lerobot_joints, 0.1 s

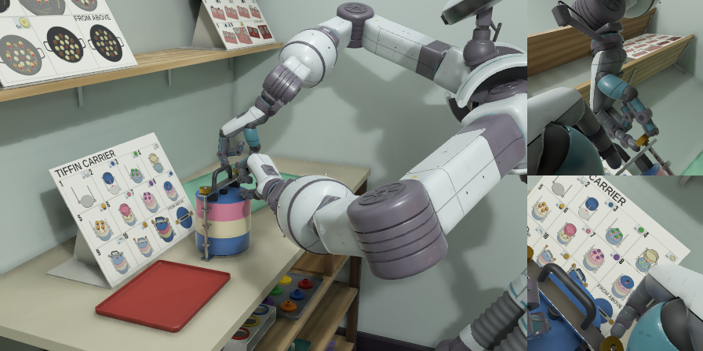R joints 138 34 -116 116 62 -63 85, 705 -20 200, 0 -1 -100, 99 11 -1, 16, tips 20 32 153, 24 83 154, 9 54 86. L joints 92 65 -92 127 -59 -25 120, 664 78 182, 66 -51 -55, -32 48 -82, 5, tips 21 -40 153, 24 -75 155, 9 -54 93. Torso joints 456. Base. Camera 280 1416 635, 23 -93 -29, -97 -24 1
{"right_j1.pos": 137.5, "right_j2.pos": 33.7, "right_j3.pos": -115.5, "right_j4.pos": 115.8, "right_j5.pos": 62.4, "right_j6.pos": -63.0, "right_j7.pos": 85.1, "right_grip.pos": 13, "right_thumb_x.pos": 20.3, "right_thumb_y.pos": 32.2, "right_thumb_z.pos": 153.0, "right_index_x.pos": 23.5, "right_index_y.pos": 83.3, "right_index_z.pos": 154.2, "right_middle_x.pos": 8.8, "right_middle_y.pos": 53.6, "right_middle_z.pos": 86.2, "left_j1.pos": 92.1, "left_j2.pos": 65.4, "left_j3.pos": -92.4, "left_j4.pos": 126.6, "left_j5.pos": -59.3, "left_j6.pos": -25.3, "left_j7.pos": 119.9, "left_grip.pos": 4, "left_thumb_x.pos": 20.8, "left_thumb_y.pos": -39.5, "left_thumb_z.pos": 153.0, "left_index_x.pos": 23.8, "left_index_y.pos": -75.2, "left_index_z.pos": 154.8, "left_middle_x.pos": 8.6, "left_middle_y.pos": -54.4, "left_middle_z.pos": 92.9, "t1.pos": 455.8, "forward.pos": 0.0, "left.pos": 0.0, "turn_left.pos": 0.0}

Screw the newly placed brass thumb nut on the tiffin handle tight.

{"right_j1.pos": 138.0, "right_j2.pos": 37.5, "right_j3.pos": -117.3, "right_j4.pos": 114.2, "right_j5.pos": 67.8, "right_j6.pos": -47.8, "right_j7.pos": 62.1, "right_grip.pos": 12, "right_thumb_x.pos": 21.4, "right_thumb_y.pos": 33.2, "right_thumb_z.pos": 153.1, "right_index_x.pos": 22.7, "right_index_y.pos": 80.8, "right_index_z.pos": 154.2, "right_middle_x.pos": 8.8, "right_middle_y.pos": 53.9, "right_middle_z.pos": 92.6, "left_j1.pos": 91.2, "left_j2.pos": 65.2, "left_j3.pos": -92.3, "left_j4.pos": 126.1, "left_j5.pos": -60.6, "left_j6.pos": -25.3, "left_j7.pos": 121.0, "left_grip.pos": 16, "left_thumb_x.pos": 21.7, "left_thumb_y.pos": -25.5, "left_thumb_z.pos": 155.0, "left_index_x.pos": 23.2, "left_index_y.pos": -75.4, "left_index_z.pos": 155.0, "left_middle_x.pos": 8.0, "left_middle_y.pos": -54.4, "left_middle_z.pos": 93.2, "t1.pos": 456.3, "forward.pos": -0.2, "left.pos": 0.1, "turn_left.pos": 0.0}
